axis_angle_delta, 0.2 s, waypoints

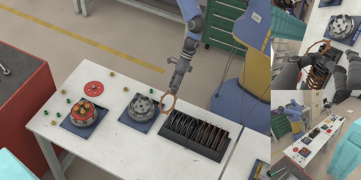R 868 -69 264, 64 14 -76, -64 -47 -62, 32, tips 0 4 169, 15 103 172, -15 15 176. Base. Camera 1785 642 1749, -42 -45 -79, -71 71 -3

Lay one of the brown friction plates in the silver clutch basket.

position: 0.4 -4.1 -2.1; rotation: -0.54 -0.55 0.64 18.0; gripper: 1.7; thumb: 0.0 1.1 -0.8; index: 0.0 0.0 0.0; middle: 0.0 -1.8 -0.8
base: 0.0 0.0 0.0
